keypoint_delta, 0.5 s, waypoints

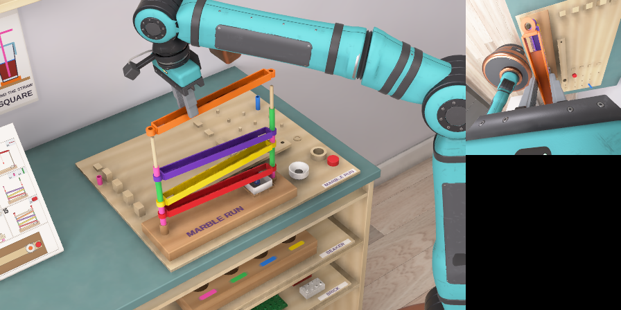R -127 879 1281, 14 99 10, -58 0 82, 25. Camera 1209, -3 62 79, 100 4 0

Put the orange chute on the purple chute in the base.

R501529498494499509505500492
